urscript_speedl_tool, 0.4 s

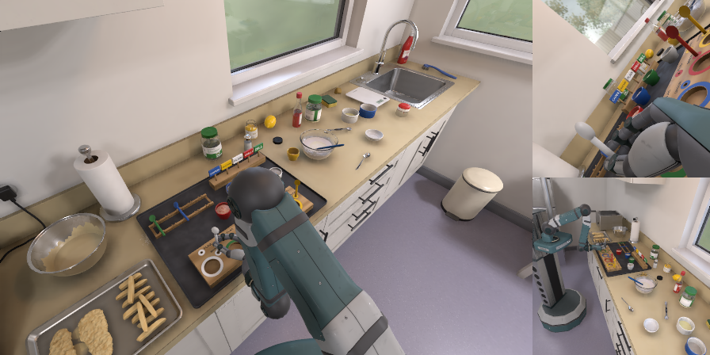R -142 668 404, -96 -4 28, 27 12 95, 4, tips 16 37 125, 24 56 126, 7 56 125. Base. Head -2 44. Camera 752, 0 70 71, 100 0 0

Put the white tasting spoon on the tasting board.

speedl(in_tool([-0.025, -0.006, 0.002, 0.03, -0.05, -0.17]), a=5)
rq_move(255)
set_thumb([0.000, 0.000, 0.000])
set_index([0.000, 0.000, 0.000])
set_middle([0.000, 0.000, 0.000])
set_base([0.000, 0.000, 0.000])
set_head([0.00, 0.00])
